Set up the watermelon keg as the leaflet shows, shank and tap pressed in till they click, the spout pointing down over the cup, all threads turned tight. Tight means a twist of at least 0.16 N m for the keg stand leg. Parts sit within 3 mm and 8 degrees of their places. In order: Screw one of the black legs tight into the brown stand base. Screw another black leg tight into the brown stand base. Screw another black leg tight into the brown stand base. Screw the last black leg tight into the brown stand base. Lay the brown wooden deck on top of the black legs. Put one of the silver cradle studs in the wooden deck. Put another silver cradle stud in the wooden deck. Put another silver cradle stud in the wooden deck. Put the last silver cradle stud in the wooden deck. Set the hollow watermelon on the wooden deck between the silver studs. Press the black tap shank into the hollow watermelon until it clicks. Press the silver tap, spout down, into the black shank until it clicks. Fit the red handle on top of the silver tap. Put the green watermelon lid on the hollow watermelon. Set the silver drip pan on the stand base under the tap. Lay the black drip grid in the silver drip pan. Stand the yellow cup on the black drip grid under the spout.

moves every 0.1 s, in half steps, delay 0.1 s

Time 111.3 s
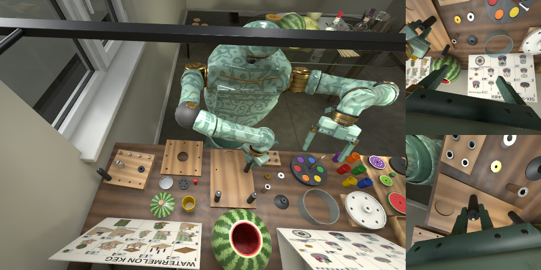C555 R557694341501600501540500408025e487621352 L608646327481587454592500461110e679622384

R501500502500606500500
R499500503500606500500
R499500503500604500500
R499500503500604500500
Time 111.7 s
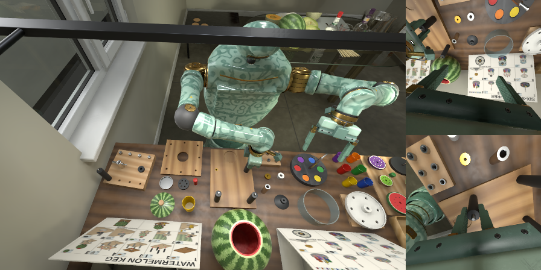C555 R557694340501600501461501408025e486624352 L608646327481587454592500461110e679622384

R499498503500606500500
R501498502500606500500
R501498502500606500500
R501498502500606500500
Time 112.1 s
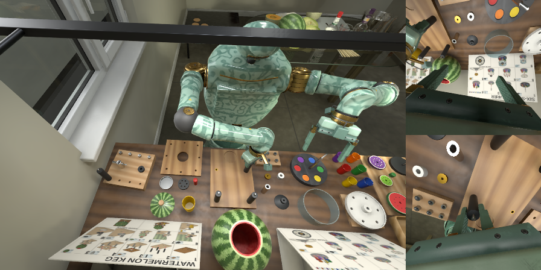C555 R557694340501600501406502466025e486627351 L608646327481587454592500461110e679622384

R501498502500606500500
R501498502500606500500
R501498502500604500500e499526498
R501498502500604500500
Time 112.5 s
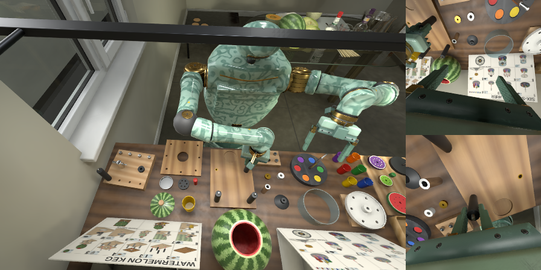C555 R557694340501600501411501545025e485632351 L608645327481587454592500461110e679622384

R501498502500600500500
R501498502500576500500
R501498502500552500500
R501498502500542500500
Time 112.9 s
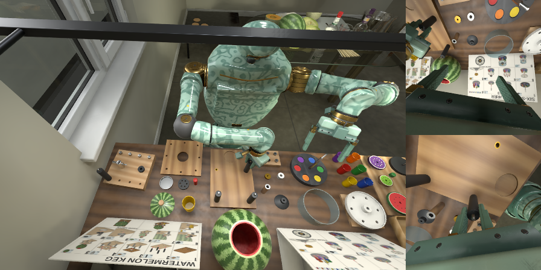C555 R557694340501600501451500587025e485635351 L608646327481587454592500461110e679622384

R501498502500542500500
R501498502500542500500
R502498504500542500500
R502498504500542500500
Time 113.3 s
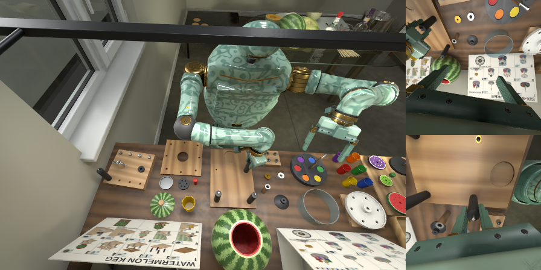C555 R557694340501600501481500598025e484638351 L608646327481587454592500461110e679622384

R503498501500538500500
R501498502500492500500
R501498502500478500500
hold
